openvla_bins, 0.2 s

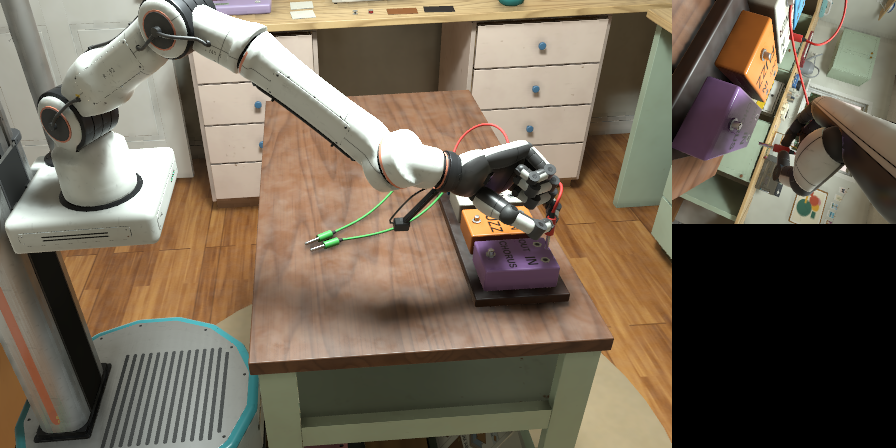R 358 1 1046, 79 58 -21, 54 -49 68, 0, tips 24 51 154, 26 79 156, 9 64 89, -14 61 79, -32 59 72. Camera 1605, -3 -82 -57

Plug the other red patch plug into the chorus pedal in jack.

128 128 129 128 128 128 0 128 128 128 128 128 128 128 128 128 128 128 128 128 128 128
